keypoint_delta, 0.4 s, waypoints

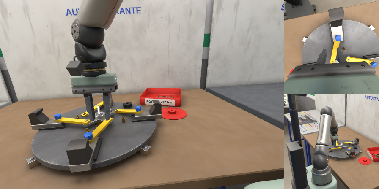R -131 174 366, 0 100 -4, -100 0 -2, 34. Camera 287, -1 30 95, 100 5 0

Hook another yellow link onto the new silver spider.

R552505586509497512528498454
